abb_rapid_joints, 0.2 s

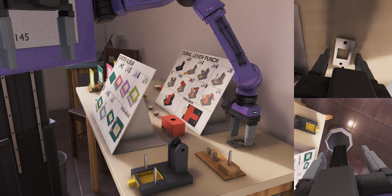R joints 170 27 36 133 -14 -69 73, 334 -132 1134, 0 0 -100, 0 -100 0, 94. L joints 108 33 3 75 -15 -38 57, 509 450 806, 0 0 -100, 84 -55 0, 64. Torso joints 820. Base. Camera 726 -351 1190, -59 75 -30, 79 61 -1
T_ROB_R: MoveAbsJ [169.7,27.2,35.5,133.0,-14.2,-69.5,72.6], vmax, fine, tool0;
T_ROB_R: g_MoveTo 94.0;
T_ROB_L: MoveAbsJ [107.9,32.7,3.1,75.2,-14.6,-37.5,56.6], vmax, fine, tool0;
T_ROB_L: g_MoveTo 64.2;
Set_torso [820.2];
Set_base [0.0,0.0,0.0];

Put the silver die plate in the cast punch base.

T_ROB_L: MoveAbsJ [105.3,32.6,4.0,73.5,-14.4,-36.7,56.0], vmax, fine, tool0;
